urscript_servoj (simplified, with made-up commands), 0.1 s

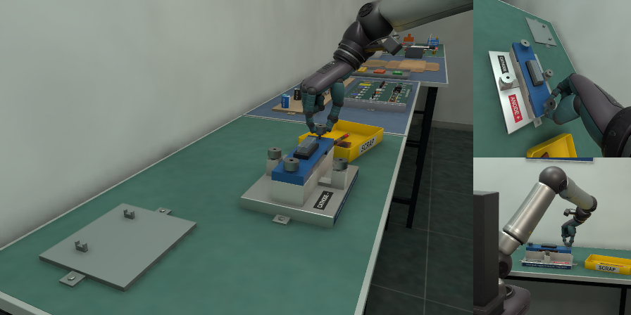R joints 42 38 28 75 22 61 -83, 600 -119 109, 0 0 -100, 60 80 0, 11, tips 15 27 124, 16 61 125, 6 45 62, -10 43 56, -22 42 51. Torso joints 556. Camera 269 613 346, 56 -75 -36, -80 -60 0
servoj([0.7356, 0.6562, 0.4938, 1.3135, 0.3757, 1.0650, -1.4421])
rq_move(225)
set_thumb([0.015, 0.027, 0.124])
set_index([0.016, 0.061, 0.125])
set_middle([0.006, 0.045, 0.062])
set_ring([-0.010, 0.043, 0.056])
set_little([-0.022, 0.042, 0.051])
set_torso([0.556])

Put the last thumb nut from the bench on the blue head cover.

servoj([0.7363, 0.6630, 0.4928, 1.3130, 0.3748, 1.0609, -1.4467])
rq_move(255)
set_thumb([0.017, 0.042, 0.120])
set_index([0.018, 0.047, 0.121])
set_middle([0.006, 0.046, 0.062])
set_little([-0.021, 0.041, 0.051])
